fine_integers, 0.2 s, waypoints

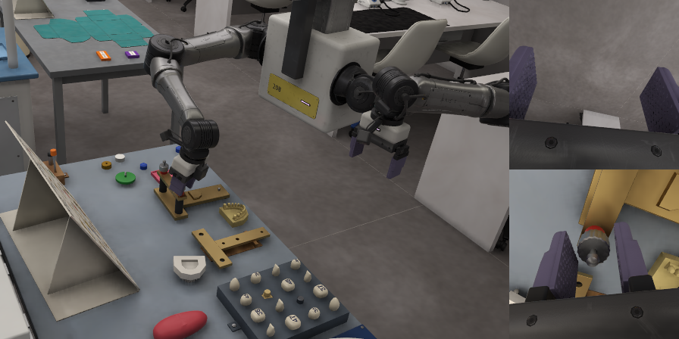R 527 48 107, 8 -23 -97, -95 -31 0, 35. L 333 474 346, 0 0 -100, 0 -100 0, 94. Base. Camera 1318 1039 948, -63 -58 -52, -73 67 13
52735,4840,10654,24143,-17521,3057,3526,33285,47396,34602,31407,6,0,9400,0,0,0

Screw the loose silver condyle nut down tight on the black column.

52869,4596,10786,24969,-18118,1166,3526,33285,47398,34601,31412,7,-10,9400,6,18,-1
